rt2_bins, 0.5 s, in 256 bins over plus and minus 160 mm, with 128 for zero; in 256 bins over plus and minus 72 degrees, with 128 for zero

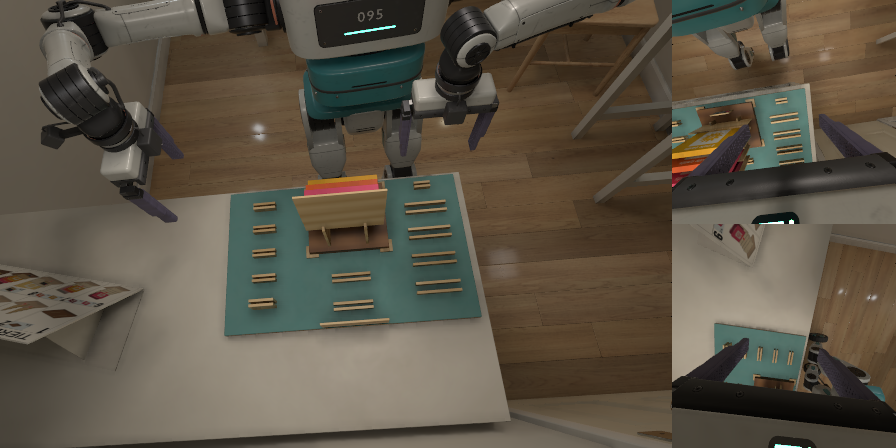R 374 -423 259, -1 1 -100, -100 6 1, 128. L 349 107 219, 3 0 -100, 7 100 0, 128. Base. Camera 761 -97 888, -38 -3 -93, 12 99 -8

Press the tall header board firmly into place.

0 151 193 84 168 126 128 160 128 128 128 128 128 128 0 128 128 128
